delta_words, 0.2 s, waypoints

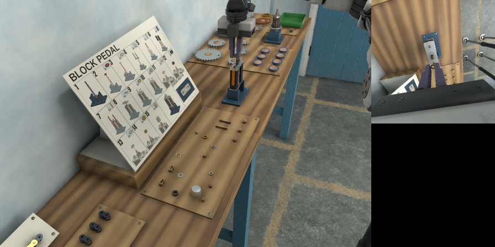R 137 468 976, 0 100 0, 90 0 -43, 11. Camera 643, -4 61 79, 100 7 0

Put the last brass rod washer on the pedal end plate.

R right 16 up 1 away 31 tipaway 0 close 1
